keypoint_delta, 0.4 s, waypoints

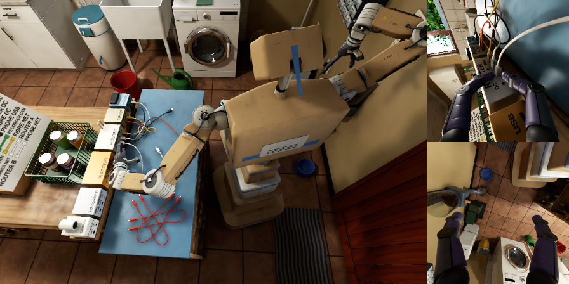R 593 811 849, 0 100 0, -97 0 -24, 126, tips 0 -74 146, 0 74 147. L -505 1010 525, -26 39 88, 5 92 -39, 13, tips 0 15 145, 0 -14 146. Base. Camera 1077, -3 88 48, 100 3 0

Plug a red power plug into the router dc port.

R500500500 L516449513493557449498561474t500503501i500497501 B500500500
